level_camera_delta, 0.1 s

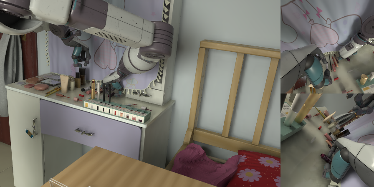R -112 546 1511, 14 94 31, -88 -2 48, 14, tips 24 34 133, 26 83 135, 9 54 93. L -277 383 1465, 11 99 -5, -38 -1 -92, 14, tips 24 -34 133, 26 -83 136, 9 -54 93. Base. Camera 551, 3 33 94, 100 -8 0

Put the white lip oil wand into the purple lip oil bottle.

R500503500500500500501t500500500i500500500m500500501 L500500500500500500501t500500500i499500500m500500500 B500500500
